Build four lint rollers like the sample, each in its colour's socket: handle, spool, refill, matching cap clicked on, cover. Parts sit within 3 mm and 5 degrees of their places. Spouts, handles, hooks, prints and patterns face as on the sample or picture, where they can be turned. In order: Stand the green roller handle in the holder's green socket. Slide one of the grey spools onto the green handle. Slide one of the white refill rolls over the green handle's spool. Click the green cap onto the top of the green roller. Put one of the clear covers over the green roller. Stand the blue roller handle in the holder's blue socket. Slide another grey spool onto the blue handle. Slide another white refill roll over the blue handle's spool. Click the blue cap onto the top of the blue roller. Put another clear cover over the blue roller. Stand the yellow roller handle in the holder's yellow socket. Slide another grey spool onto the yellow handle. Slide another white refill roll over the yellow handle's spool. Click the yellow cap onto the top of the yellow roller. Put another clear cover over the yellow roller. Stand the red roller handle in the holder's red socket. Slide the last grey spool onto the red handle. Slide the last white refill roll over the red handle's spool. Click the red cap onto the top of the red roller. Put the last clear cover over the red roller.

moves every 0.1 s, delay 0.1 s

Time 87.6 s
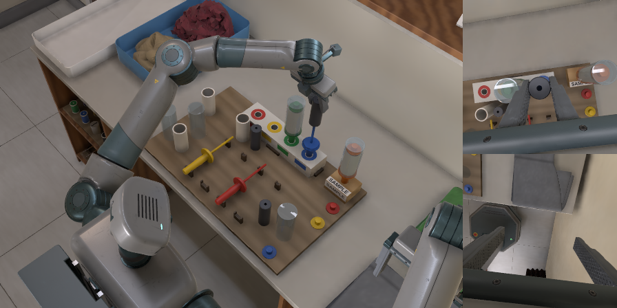C552 R587747352499600500568500427128e544712286 L565788516525594524568500427035e465738509

L499541500e500517509
L499544500e501518509
L498540499
L498532500
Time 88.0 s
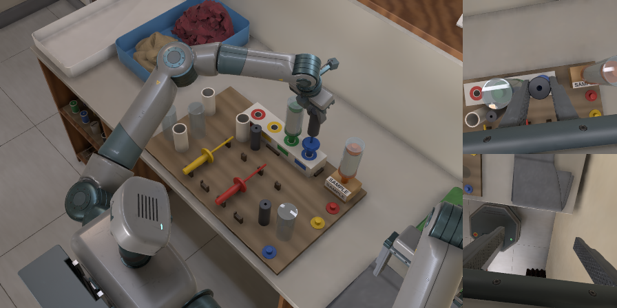C552 R587747352499600500568500427128e544712287 L566802516525594524568501427035e464743512

L498522500
L498514500
hold
hold
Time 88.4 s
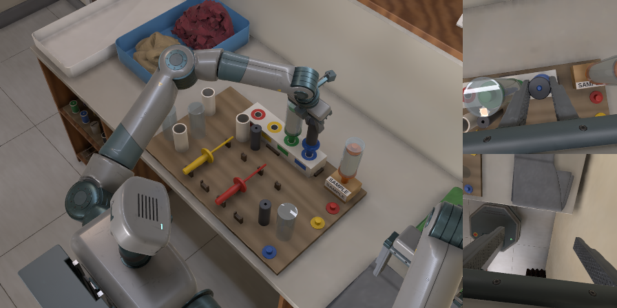C552 R587747352499600500568500427128e544712286 L566812516525594523568500427035e464748514

hold
L499500500500500500511
hold
hold
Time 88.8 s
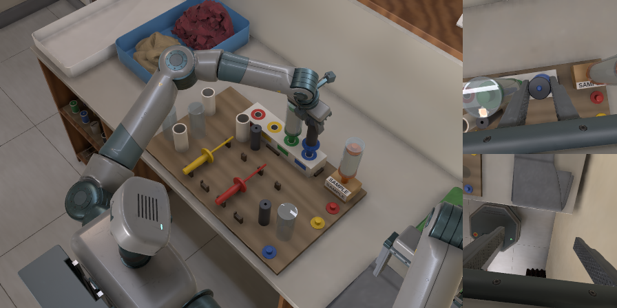C552 R587747352499600500568500427128e544712286 L565813516525594523568500427046e464748514

hold
L497498499
L493497495
L487495490
L478492482
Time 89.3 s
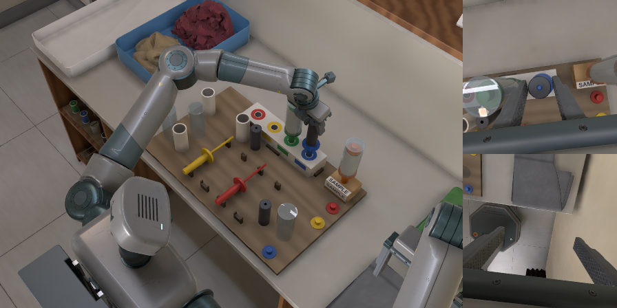C552 R587747352499600500568500427128e544712286 L565812515525594524568500427046e464748514

L470490478
L462492487
L457497502e464494515
L453503522e456501521
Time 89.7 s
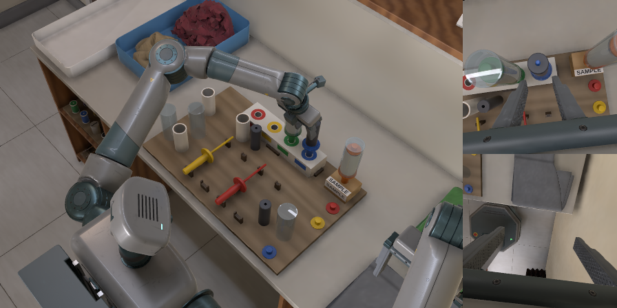C552 R587747352499600500568500427128e544712286 L556810509525594524568501427046e457744517

L451507536499500500518e451507524
L450510544e449513524
L451510546e448515522
L451510547e449517519
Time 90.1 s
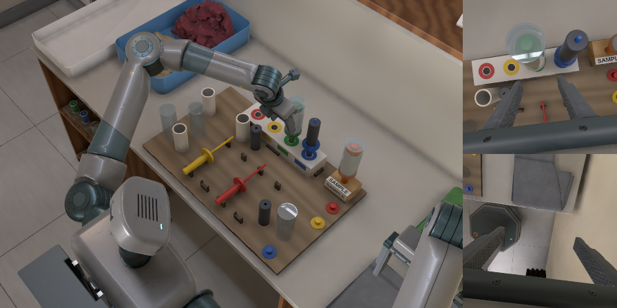C552 R587747352499600500568500427128e544712287 L539812519526594523568500426064e439745525

L451510546e449517516
L451510547e450517513
L451510547e451517510
L452510547
